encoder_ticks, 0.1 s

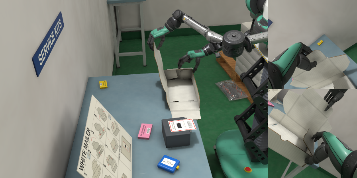R joints -2 16 -32 120 -24 -54 40, 462 -69 933, 44 4 -90, 89 7 44, 79, tips 15 0 124, 24 95 125, 6 91 125, -10 40 64, -21 39 59. L joints 81 10 -72 70 37 -72 56, 645 -30 1105, 16 -1 -99, -99 5 -16, 14, tips 15 -30 124, 21 -61 125, 4 -57 125, -12 -58 122, -28 -60 109. Torso joints 352. Base. Camera 710 1475 1830, 4 -83 -55, -100 0 -7
2023,2232,1687,3414,1771,1429,2499,79,15,0,124,24,95,125,6,91,125,-10,40,64,-21,39,59,2967,2167,1224,2843,2467,1224,2686,14,15,-30,124,21,-61,125,4,-57,125,-12,-58,122,-28,-60,109,352,0,0,2048

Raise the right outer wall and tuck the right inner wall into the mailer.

2024,2233,1687,3412,1774,1427,2497,75,15,1,124,24,92,125,6,91,125,-10,40,64,-21,39,58,2966,2167,1225,2885,2462,1185,2712,7,15,-34,124,21,-57,125,4,-52,125,-12,-52,122,-28,-54,109,352,0,0,2048
